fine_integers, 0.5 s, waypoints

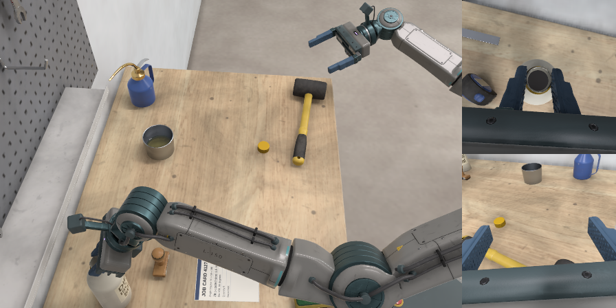R 747 55 1079, 33 90 -28, 94 -34 0, 110. L 605 862 1089, 33 44 -84, 80 -59 0, 27. Camera 177 893 1878, 46 -40 -79, -65 -76 1
74743,5503,107912,-16984,-11913,-12833,10968,60496,86177,108855,-24865,-12534,-7449,2700

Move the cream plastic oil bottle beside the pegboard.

74758,5524,107915,-16981,-11911,-12835,10968,60518,86155,108742,-24923,-12558,-7338,6700
